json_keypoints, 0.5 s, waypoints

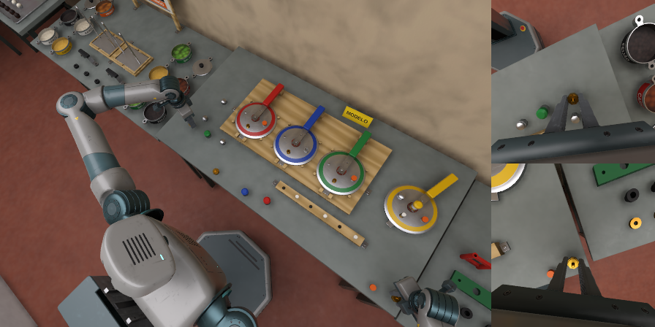R 456 -559 888, 0 0 -100, -40 -92 0, 26. L 463 483 887, 0 0 -100, 19 98 0, 26. Base. Camera 254 -238 1961, 19 34 -92, 68 -72 -12
{"right": {"points": [455.5, -559.5, 1008.1, 464.6, -538.1, 888.1, 446.4, -580.2, 888.0]}, "left": {"points": [462.4, 482.4, 1007.3, 467.2, 505.1, 887.3, 458.3, 460.1, 887.2]}, "base": [0.0, 0.0, 0.000]}

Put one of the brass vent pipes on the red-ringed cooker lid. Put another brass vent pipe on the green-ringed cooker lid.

{"right": {"points": [504.8, -479.0, 1073.9, 507.5, -469.0, 953.9, 502.8, -488.5, 953.9]}, "left": {"points": [524.5, 418.4, 1074.4, 520.0, 427.8, 954.5, 528.4, 409.6, 954.4]}, "base": [0.6, -0.5, 0.000]}
